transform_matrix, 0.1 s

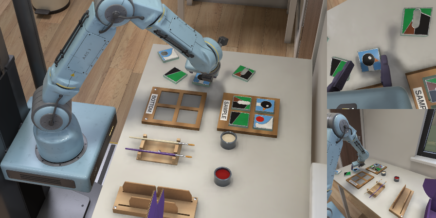R 507 273 37, 7 54 -84, 99 -13 0, 68. Camera 672 -1070 1193, -17 70 -70, 98 21 -3
matrix: 0.108 0.992 0.066 0.507 0.829 -0.127 0.545 0.273 0.549 -0.004 -0.836 0.037; gripper: 0.068

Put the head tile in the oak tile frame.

matrix: 0.108 0.992 0.066 0.506 0.829 -0.127 0.545 0.275 0.549 -0.004 -0.836 0.033
